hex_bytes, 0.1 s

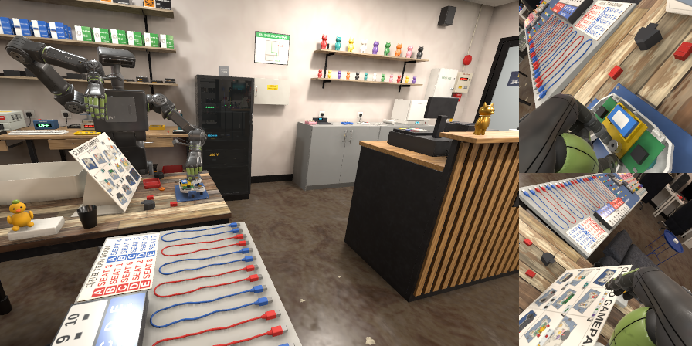R -709 137 1132, 0 100 0, 41 0 -91, 96, tips 15 -12 123, 21 106 124, 4 106 125, -13 107 122, -28 104 102. L -324 439 1151, 1 100 2, -9 -2 100, 3, tips 13 -34 124, 16 -62 125, 7 -43 67, -9 -40 60, -21 -40 54. Base. Camera 1244, 1 32 95, 100 -4 0

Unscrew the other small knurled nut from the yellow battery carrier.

7FC8038018008008000008008008008008008008008008008008008008008008008127F07FD7FD7EFA3EF248087EB80280A818802800800800800800800800800800800800800
